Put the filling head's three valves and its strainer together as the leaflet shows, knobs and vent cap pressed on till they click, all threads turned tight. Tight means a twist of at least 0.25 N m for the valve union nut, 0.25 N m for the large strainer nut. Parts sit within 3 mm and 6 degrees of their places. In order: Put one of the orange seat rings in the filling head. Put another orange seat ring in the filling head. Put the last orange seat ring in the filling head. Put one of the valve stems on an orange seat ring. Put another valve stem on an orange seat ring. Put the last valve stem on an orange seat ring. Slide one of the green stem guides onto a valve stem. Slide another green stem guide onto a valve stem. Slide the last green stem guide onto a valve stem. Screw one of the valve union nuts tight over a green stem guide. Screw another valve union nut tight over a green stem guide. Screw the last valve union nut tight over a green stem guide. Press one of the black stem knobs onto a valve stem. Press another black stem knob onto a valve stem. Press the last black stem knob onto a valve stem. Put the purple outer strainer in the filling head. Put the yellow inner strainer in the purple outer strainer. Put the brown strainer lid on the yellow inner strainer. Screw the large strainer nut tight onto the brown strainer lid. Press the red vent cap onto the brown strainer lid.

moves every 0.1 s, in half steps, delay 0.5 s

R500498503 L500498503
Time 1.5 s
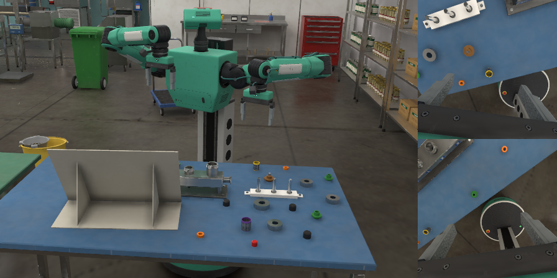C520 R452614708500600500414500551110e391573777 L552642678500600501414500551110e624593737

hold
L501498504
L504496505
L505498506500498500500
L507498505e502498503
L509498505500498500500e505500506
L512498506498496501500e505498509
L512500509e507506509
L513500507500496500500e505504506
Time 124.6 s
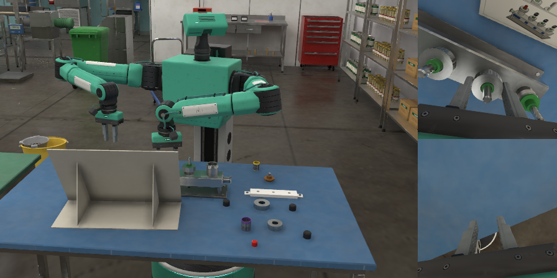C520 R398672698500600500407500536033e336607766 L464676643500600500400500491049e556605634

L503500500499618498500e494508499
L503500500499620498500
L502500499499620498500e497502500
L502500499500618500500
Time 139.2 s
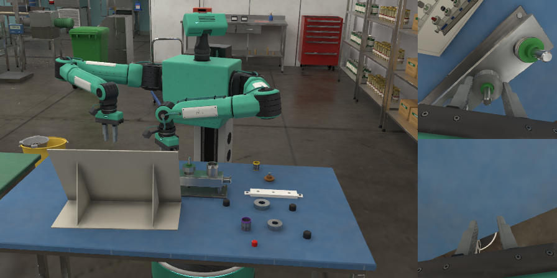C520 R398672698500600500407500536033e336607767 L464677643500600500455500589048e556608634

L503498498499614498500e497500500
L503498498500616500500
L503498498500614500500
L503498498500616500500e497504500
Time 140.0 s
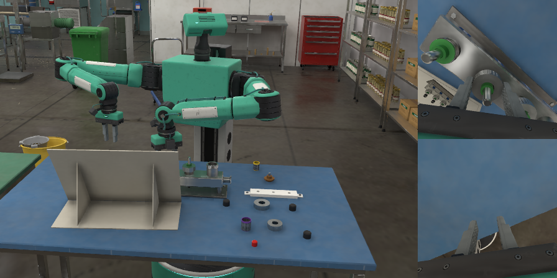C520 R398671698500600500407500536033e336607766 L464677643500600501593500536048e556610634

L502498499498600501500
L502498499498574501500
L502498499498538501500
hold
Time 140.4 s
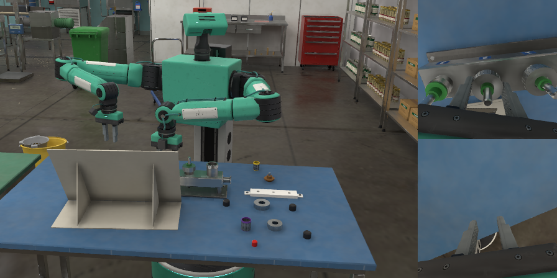C520 R398672698500600500407500536033e336607766 L464677643500600501589500454048e556611634

hold
L502498499498498501511
hold
hold
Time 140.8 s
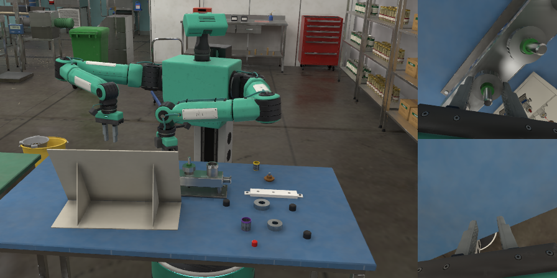C520 R398671698500600500407500536033e336607766 L464677643500600500536500407048e556612634

L501498502500500500500
L501498502500494500500e493494501
L501498502500466500500e500494500
L502498503500434500500
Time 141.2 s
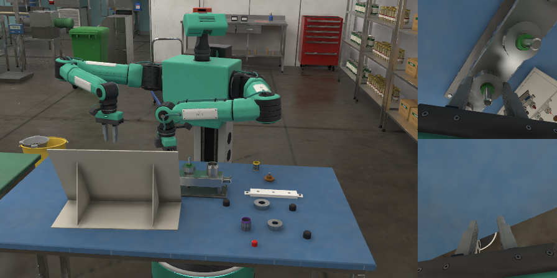C520 R398671698500600500407500536033e336607766 L464677643500600500534500406059e556612634

L504498502500408500500
L503498500500392500500e497496500
L503500500498384501500
L501498502498380501500e500494500
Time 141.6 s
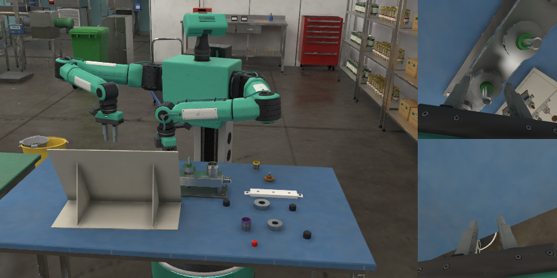C520 R398672698500600500407500536033e336607766 L463677643500600500539500408059e556611634

L502500503500380500500
L501498502500382500500e500496500
L501498502500384500500
L503498500500382500500e500496500
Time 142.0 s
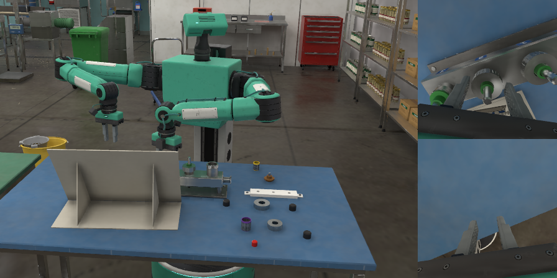C520 R398671698500600500407500536033e336607766 L464677643500600500589500454059e556611634

L503498500500382500500
L503498500498382501500e500496500
L502498503498382501500
L502498503500380500500e500496500
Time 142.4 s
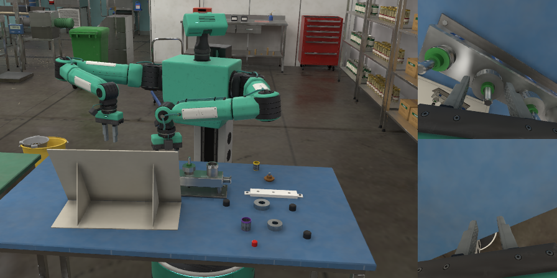C520 R398672698500600500407500536033e336607766 L464678643500600500593500538059e556610634

L501500502501384502500
L503498500500384500500e496492501
L503498500500392500500
L501498502500406500500
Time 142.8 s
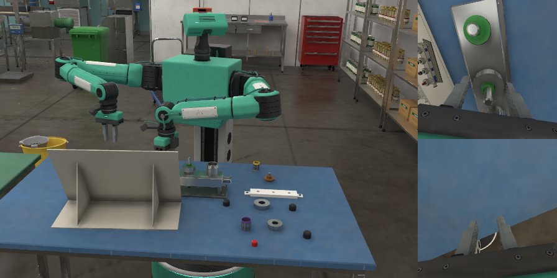C520 R398671698500600500407500536033e336607766 L464677643500600500531500595059e556609634

L502498503501444502500
hold
L503498500498498501500
hold
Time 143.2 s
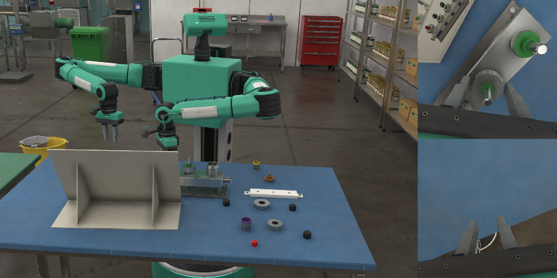C520 R398672698500600500407500536033e336607766 L464677643501600500449500586059e555608634

L501498502500500500500
L501498502500500500475
hold
hold
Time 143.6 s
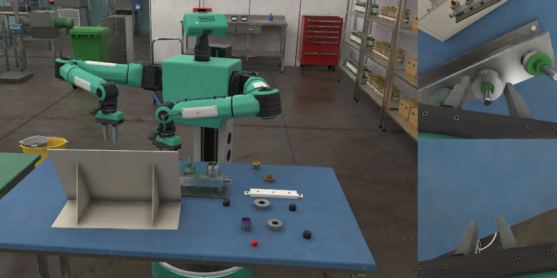C520 R398671698500600500407500536033e336607766 L464677643500600501423500564059e556608634

hold
L504498502500504500500
L504498502500530500500e500498500
L504498502500558500500
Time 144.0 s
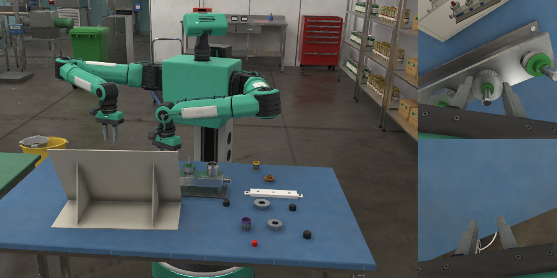C520 R398671698500600500407500536033e336607766 L463677643500600500423500564048e555608634

L504498502500582500500
L503498500500596500500e497506500
L503498500500604500500
L504498499500604500500
L504498499500604500500e497506500
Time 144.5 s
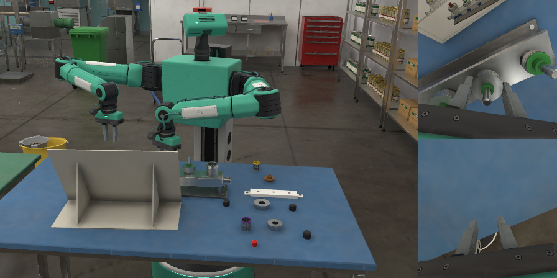C520 R398672698500600500407500536033e336607766 L463677643500600500429500570048e555607634

L504498499499602498500
L504498499499604498500e497502500
L504498499499604498500
L503498498499604498500e497502500
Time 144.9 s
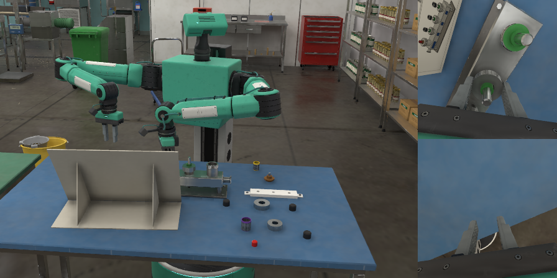C520 R398672698500600500407500536033e336607766 L463677643500600500487500599048e556608634

L503498498500602500500
L503498498500604500500
L503498498500604500500e497504500
L503498498499602498500
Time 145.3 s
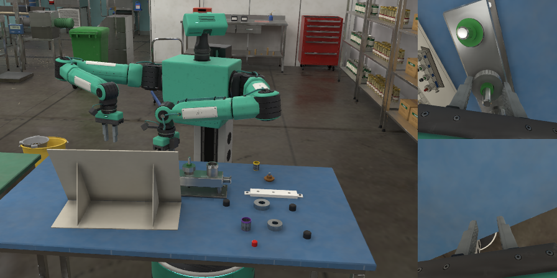C520 R398671698500600500407500536033e336607766 L463677643500600500559500581048e556609634

L502498496499600498500
L502498496499582498500e497502500
L502498496500560500500
L500498497498550501500
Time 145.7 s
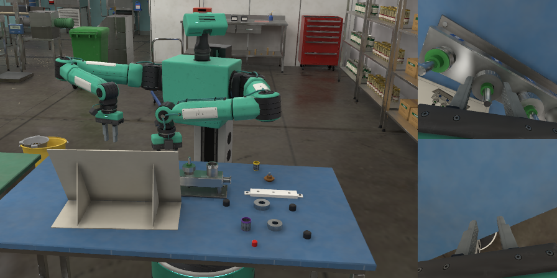C520 R398671698500600500407500536033e336607766 L464678644500600500598500518048e556611634

L500498497498546501500
L502498499498532501500
L504498502500516500500
hold
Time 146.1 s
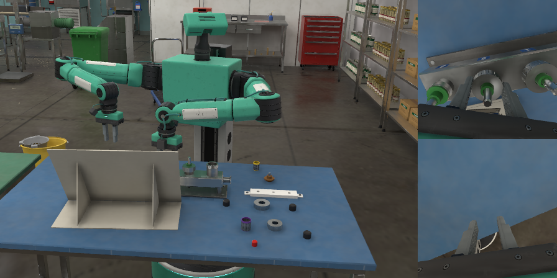C520 R399671698500600500407500536033e336607766 L464678644500600501587500452048e556611634

hold
L504498502500502500522
hold
hold
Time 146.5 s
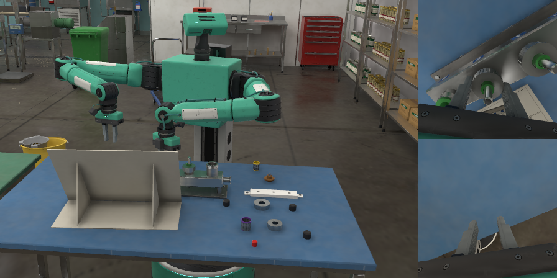C520 R398672698500600500407500536033e336607766 L463678643500600500570500429050e556612634

hold
L503496500500496500500
L504476499500476500500e501480502
L508450497500452500500
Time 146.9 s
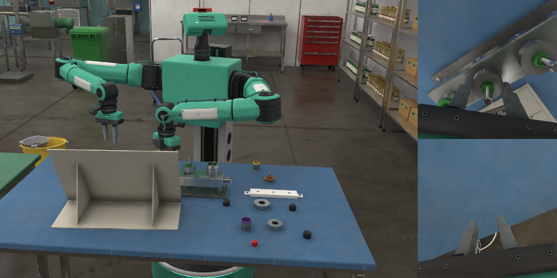C520 R398672698500600500407500536033e336607766 L463678643500600500569500428053e556612634

L518426491500436500500
L532418483500428500500
L552436466500420500500e550466509
L570464453500416500500e567478511
